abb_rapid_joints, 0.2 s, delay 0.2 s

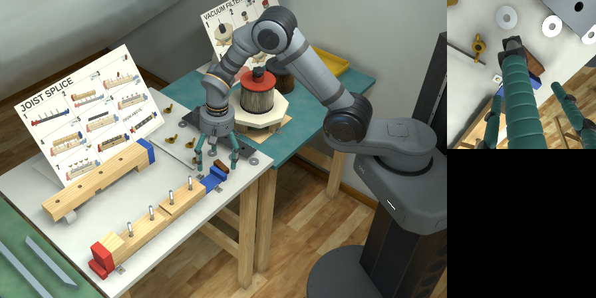R joints 30 14 39 111 -5 33 20, 461 -324 50, 4 0 -100, -97 -25 -4, 101. Torso joints 709. Base. Camera 820 678 1107, -26 -68 -69, -93 37 -1
MoveAbsJ [30.0,14.3,38.5,111.4,-4.8,33.1,19.5], vmax, fine, tool0;
g_MoveTo 101.5;
Set_torso [708.7];
Set_base [0.0,0.0,0.0];

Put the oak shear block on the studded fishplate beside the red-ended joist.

MoveAbsJ [28.9,14.2,42.3,109.2,-8.3,32.8,22.9], vmax, fine, tool0;
g_MoveTo 89.5;
Set_base [-0.1,0.1,0.0];
